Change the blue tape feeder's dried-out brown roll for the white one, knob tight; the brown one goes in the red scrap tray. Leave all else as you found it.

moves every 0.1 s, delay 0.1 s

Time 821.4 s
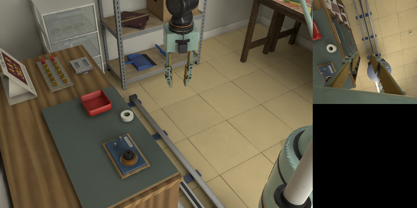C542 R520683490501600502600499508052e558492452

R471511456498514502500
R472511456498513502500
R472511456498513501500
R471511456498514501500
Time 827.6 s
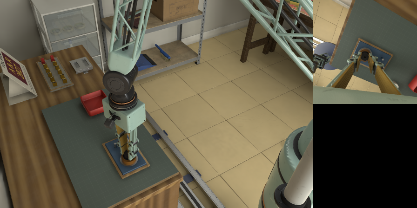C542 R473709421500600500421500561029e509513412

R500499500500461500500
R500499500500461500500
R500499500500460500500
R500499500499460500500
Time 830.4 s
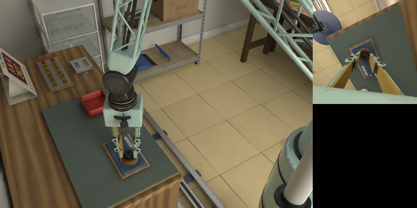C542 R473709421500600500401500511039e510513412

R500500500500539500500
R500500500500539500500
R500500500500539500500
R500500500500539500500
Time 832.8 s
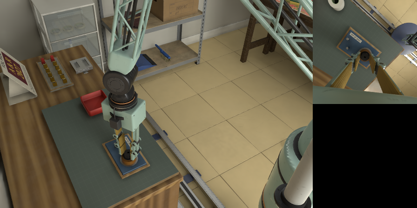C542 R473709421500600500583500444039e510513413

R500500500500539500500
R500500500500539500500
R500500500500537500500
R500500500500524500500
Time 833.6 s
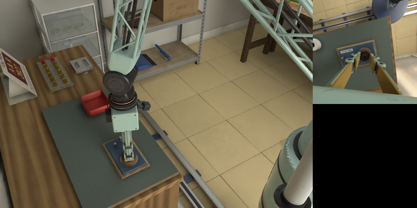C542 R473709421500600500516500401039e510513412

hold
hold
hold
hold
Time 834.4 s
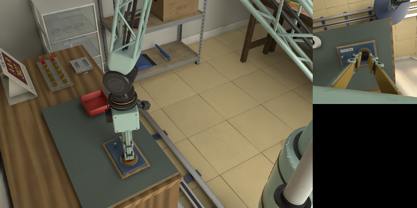C542 R473709421500600500525500403029e510513412

R500499500500461500500
R500499500500461500500
R500499500500460500500
R500499500500460500500
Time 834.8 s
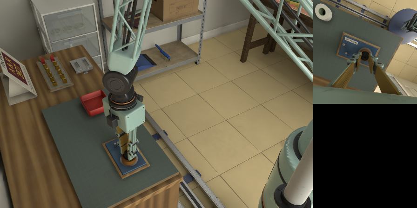C542 R473709421500600500575500434029e510513412

R500499500500461500500
R500499500500461500500
R500499500500461500500
R500499500500461500500
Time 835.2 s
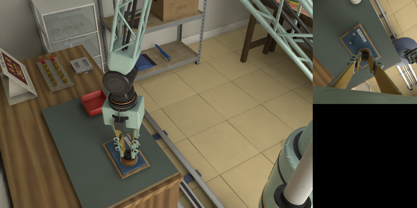C542 R473709421500600500599500488029e510513412

R500499500500461500500
R500499500500460500500
R500499500500460500500
R500499500500461500500
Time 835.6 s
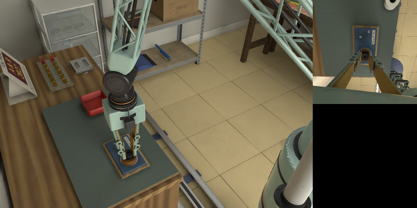C542 R473709421500600500588500547029e510513412

R500499500500461500500
R500499500500461500500
R500499500500461500500
R500499500500461500500
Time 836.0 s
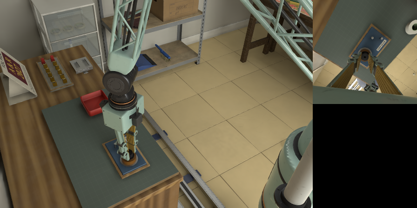C542 R473709421500600500546500589029e510513412

R500499500500461500500
R500499500500461500500
R500499500500460500500
R500499500500461500500
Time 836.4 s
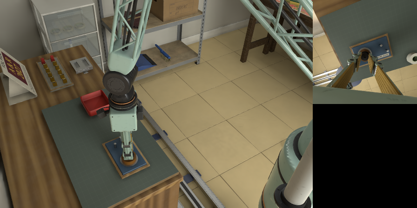C542 R473709421500600500488500599029e510513412

R500499500500461500500
R500499500500461500500
R500499500500461500500
R500499500500461500500
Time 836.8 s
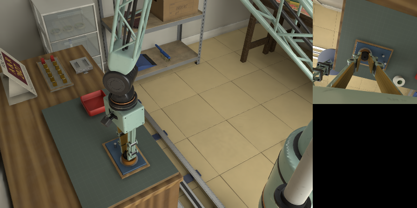C542 R473709421500600500434500575029e510513412

R500499500500461500500
R500499500500460500500
R500499500500461500500
R500499500500461500500
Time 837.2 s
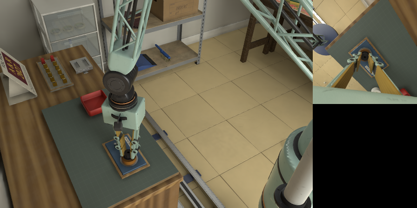C542 R473709421500600500403500523029e510513412

R500499500500461500500
R500499500500461500500
R500499500500460500500
R500499500500460500500
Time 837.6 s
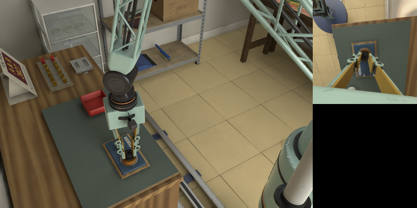C542 R473709421500600500407500464029e510513412

R500499500500461500500
R500499500500464500500
R500499500500477500500
hold
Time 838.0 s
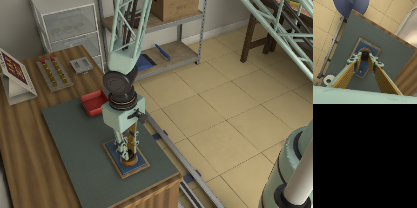C542 R473709421500600500439500420029e510513412

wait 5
R500498500
hold
hold
R500498500500500500510
hold
hold
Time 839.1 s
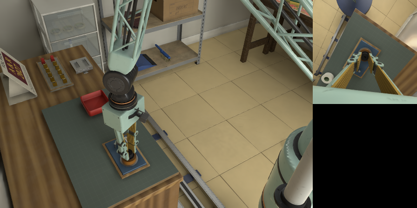C542 R473709421500600500441500419029e510513412

hold
hold
hold
R500501500500509500500
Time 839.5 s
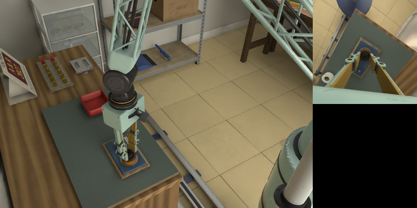C542 R473708421500600500441500419039e510512412

R500501500500525500500
R500500500500536500500
R500499500500539500500
R500500500500540500500
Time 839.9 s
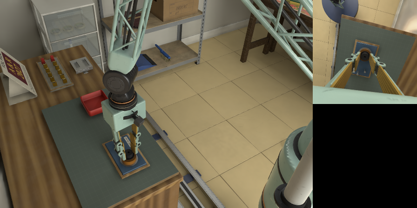C542 R473708421500600500414500448039e510512412

R500500500500540500500
R500500500500539500500
R500500500500539500500
R500500500500539500500
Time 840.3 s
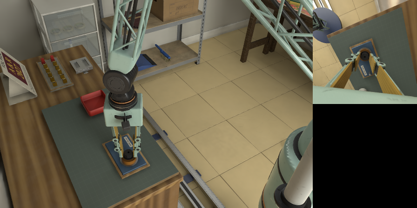C542 R473708421500600500400500506039e510512412

R500500500500539500500
R500500500500539500500
R500500500500539500500
R500500500500539500500
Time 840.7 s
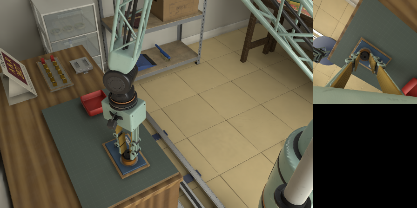C542 R473709421500600500421500562039e510512412

R500500500500539500500
R500500500500540500500
R500500500500539500500
R500500500500539500500
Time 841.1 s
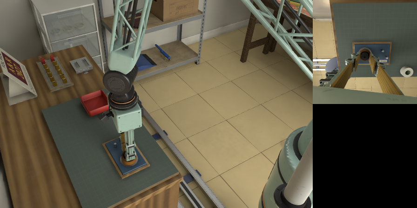C542 R473708421500600500471500596039e510512412

R500500500500539500500
R500500500500539500500
R500500500500539500500
R500500500499540500500
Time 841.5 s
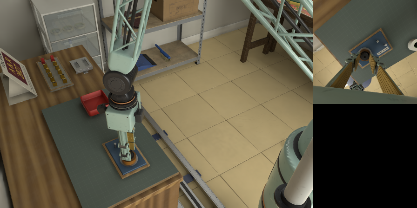C542 R473708421500600500530500595039e510512412

R500500500499539500500
R500500500500539500500
R500500500500539500500
R500500500500539500500
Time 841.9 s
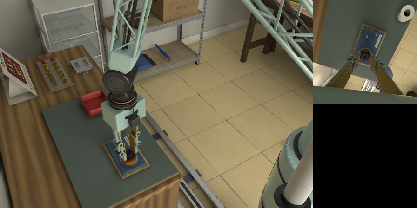C542 R473709421500600500579500561039e510512412

R500500500500539500500
R500500499500539500500
R500500500500539500500
R500500500500539500500
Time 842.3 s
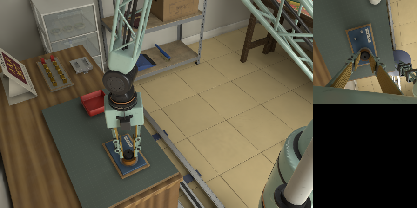C542 R473708421500600500600500506039e510512412

R500500500500539500500
R500500500500539500500
R500500500500539500500
R500500500500540500500
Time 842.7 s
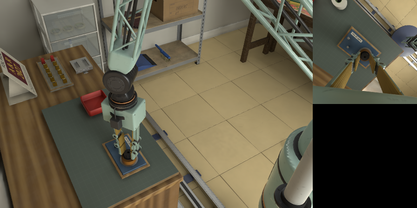C542 R473708421500600500586500448039e510512412

R500500500500540500500
R500500500500539500500
R500500500500539500500
R500500500500535500500
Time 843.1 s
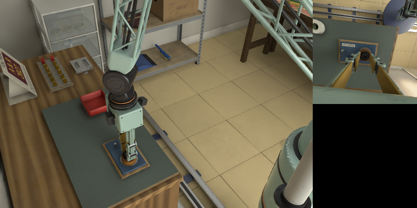C542 R473709421500600500541500409039e510512412

R500500500500521500500
hold
hold
hold
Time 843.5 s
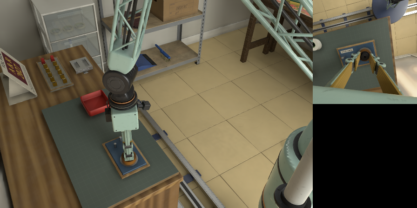C542 R473709421500600500516500401039e510512412

hold
hold
R500501500
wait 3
R500500500500500500461
hold
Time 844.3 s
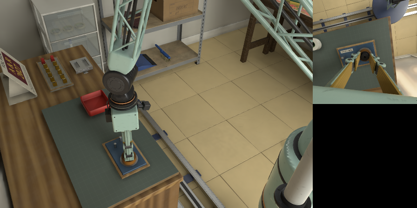C542 R473709421500600500516500401039e510513412

hold
hold
hold
hold
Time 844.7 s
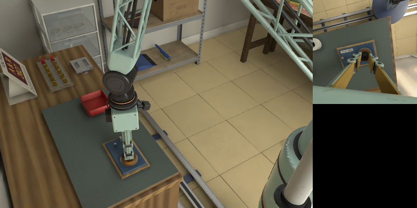C542 R473709421500600500516500401029e510513412

R500500500500497500500
R500500500500482500500
R500500500500467500500
R500499500500461500500
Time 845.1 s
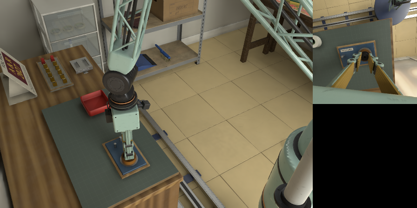C542 R473709421500600500528500404029e510513412

R500499500500461500500
R500499500500461500500
R500499500500460500500
R500500500500460500500
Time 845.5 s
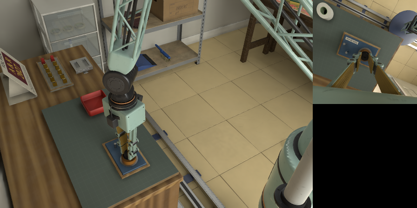C542 R473709421500600500577500436029e510513412

R500500500500461500500
R500500500500461500500
R500500500500461500500
R500499500500461500500
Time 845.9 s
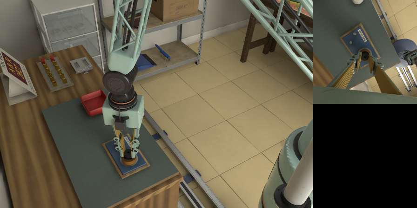C542 R473709421500600500600500491029e510512412

R500499500500461500500
R500499500500460500500
R500499500500461500500
R500499500500461500500
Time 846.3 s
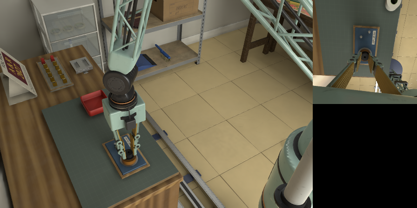C542 R473709421500600500587500549029e510512412

R500499500500461500500
R500500500500460500500
R500500500500460500500
R500500500500461500500
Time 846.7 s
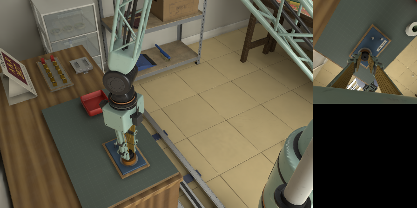C542 R473709421500600500543500590029e510512412

R500500500500461500500
R500500500500461500500
R500500500500461500500
R500499500500461500500
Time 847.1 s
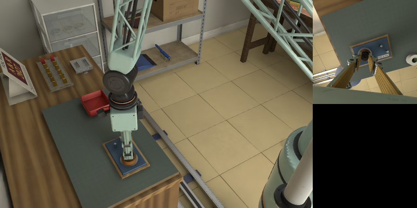C542 R473709421500600500485500599029e510512412

R500499500500461500500
R500499500500460500500
R500499500500460500500
R500499500501460500500
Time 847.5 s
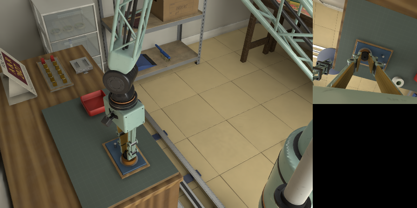C542 R473709421500600500432500573029e510512412

R500499500500461500500
R500499500500461500500
R500500500500460500500
R500500500500461500500
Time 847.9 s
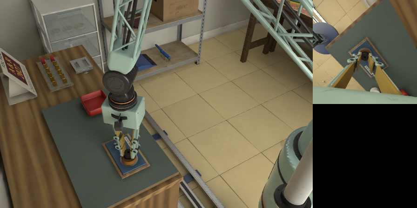C542 R473709421500600500402500520029e510512412

R500500500500461500500
R500500500500461500500
R500499500500461500500
R500499500501460500500
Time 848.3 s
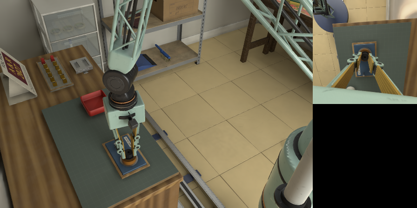C542 R473709421500600499408500462029e510512412

R500499500500461500500
R500500500500473500500
R500500500500489500500
hold
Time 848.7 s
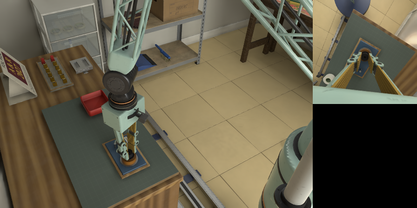C542 R473709421500600500440500420029e510512412

hold
R500500500500500500510
R500500500500500500500
hold
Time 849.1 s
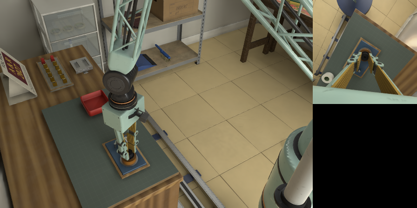C542 R473709421500600500442500419029e510512412

hold
R500500500500505500500
R500500500500520500500
R500500500500534500500
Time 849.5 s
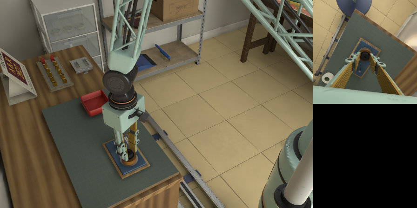C542 R473709421500600500439500421039e510512412

R500500500500540500500
R500500500500540500500
R500500500500539500500
R500500500500539500500
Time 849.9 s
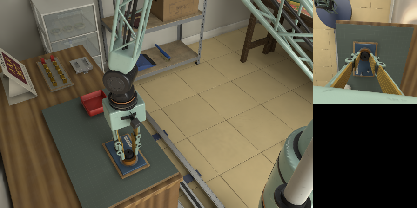C542 R473709421500600500406500465039e510512412

R500500500500539500500
R500500500500539500500
R500500500500539500500
R500500500500539500500
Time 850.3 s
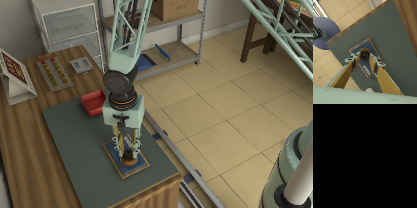C542 R473709421500600500403500524039e510512412

R500500500500539500500
R500500500500539500500
R500500500500539500500
R500500500500540500500
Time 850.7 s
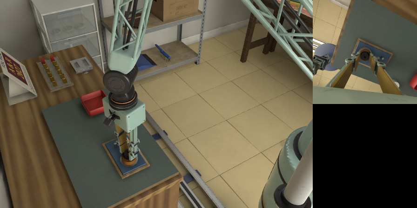C542 R473709421500600500434500575039e510512412

R500500500500540500500
R500500500500539500500
R500500500500539500500
R500500500500539500500
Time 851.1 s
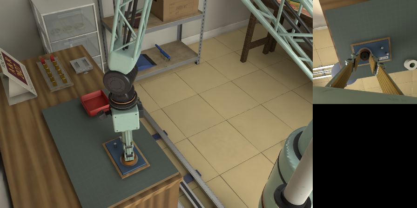C542 R473709421500600500488500599039e510512412

R500500500500539500500
R500500500500539500500
R500500500500539500500
R500500500500539500500
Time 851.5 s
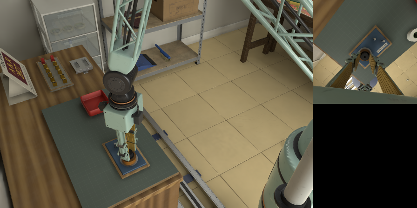C542 R473708421500600500547500588039e510512412

R500500500499539500500
R500500500499539500500
R500500500500539500500
R500500500500539500500
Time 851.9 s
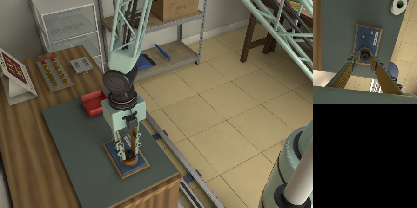C542 R473708421500600500589500546039e510512412

R500500500500539500500
R500500500500539500500
R500500499500539500500
R500500500500539500500
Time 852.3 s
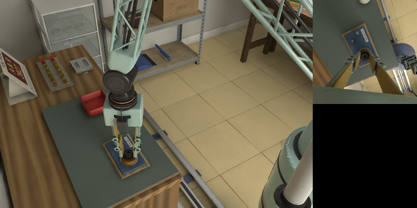C542 R473709421500600500599500488039e510512412

R500500500500539500500
R500500500500539500500
R500500500500539500500
R500500500500540500500
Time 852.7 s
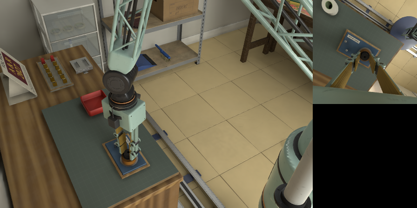C542 R473709421500600500575500434039e510512412

R500500500500540500500
R500500500500538500500
R500500500500525500500
R500500500500509500500
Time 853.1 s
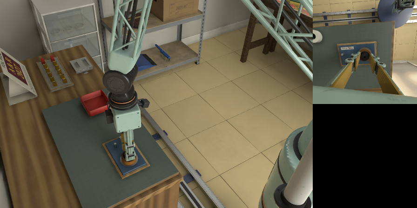C542 R473709421500600500524500403039e510512412

R500500500500501500500
hold
R500500500500500500461
hold
hold
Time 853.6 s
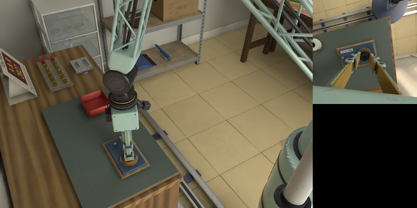C542 R473709421500600500515500401039e510512412

hold
hold
hold
R500500500500499500500
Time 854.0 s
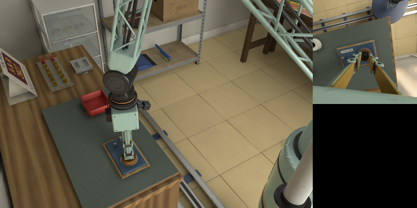C542 R473709421500600500515500401029e510512412

R500500500500486500500
R500500500500470500500
R500500500500462500500
R500500500500461500500
